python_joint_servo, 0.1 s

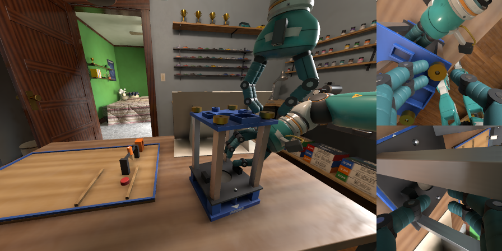R joints 72 33 -56 59 -59 71 97, 528 13 98, -23 78 -58, -17 56 81, 22, tips 0 -20 145, 12 19 146, -12 19 146. L joints 107 27 -70 74 -84 96 -44, 488 -40 247, 0 0 -100, -41 -91 0, 28, tips 0 23 145, 12 -22 146, -12 -22 147. Torso joints 469. Base. Head 19 17. Camera 195 31 285, 90 32 -30, 33 -94 0
right.servo_j([1.262, 0.571, -0.981, 1.021, -1.030, 1.234, 1.693])
right.gripper.move(0.022)
right.move_thumb(0.000, -0.020, 0.145)
right.move_index(0.012, 0.019, 0.146)
right.move_middle(-0.012, 0.019, 0.146)
left.servo_j([1.872, 0.467, -1.229, 1.298, -1.464, 1.670, -0.763])
left.gripper.move(0.028)
left.move_thumb(0.000, 0.023, 0.145)
left.move_index(0.012, -0.022, 0.146)
left.move_middle(-0.012, -0.022, 0.147)
torso.move(0.469)
base.move(0.000, 0.000, 0.000)
head.move(0.339, 0.301)

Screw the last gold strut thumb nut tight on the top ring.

right.servo_j([1.262, 0.570, -0.981, 1.020, -1.030, 1.234, 1.693])
right.gripper.move(0.025)
right.move_thumb(0.000, -0.022, 0.146)
left.servo_j([1.881, 0.470, -1.245, 1.293, -1.450, 1.660, -0.254])
left.move_middle(-0.012, -0.021, 0.147)
